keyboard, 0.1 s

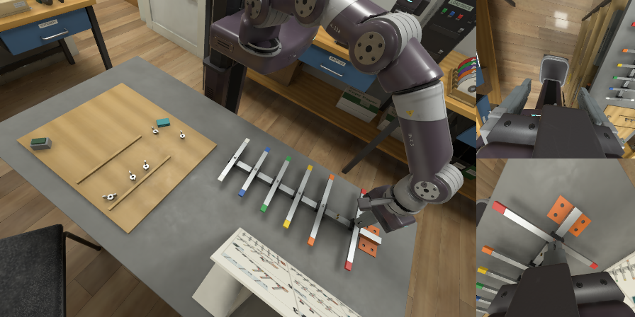R 423 531 200, 0 100 0, 30 0 -95, 2. L 478 271 672, 0 100 0, -55 0 -83, 94. Base. Camera 593, 13 81 57, 99 -16 0

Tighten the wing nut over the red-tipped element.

R> e12 x2
